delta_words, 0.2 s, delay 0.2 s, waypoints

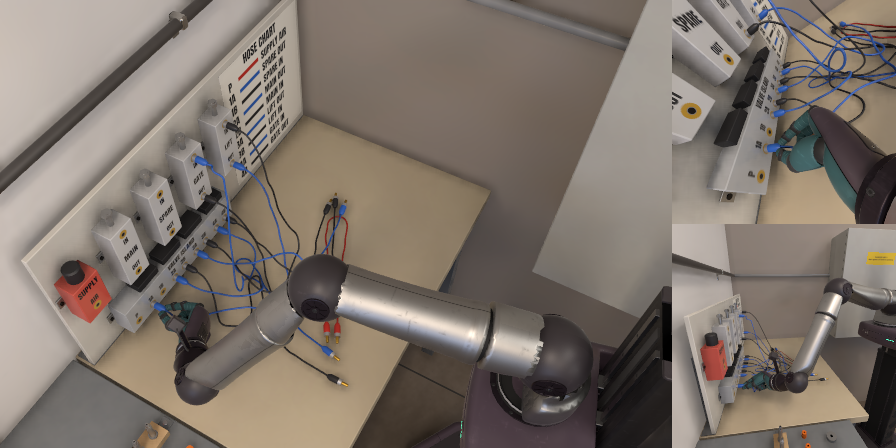R -348 1219 680, -79 39 47, 57 20 79, 0, tips 13 40 123, 16 57 126, 6 45 63, -10 42 56, -22 41 51. Base. Camera 1280, 0 80 59, 100 0 0

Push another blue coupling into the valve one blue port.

R right 2 up 1 near 1 tipaway 0 open 1t503494501i500503499m500499507r500499506l501498505 B501500500
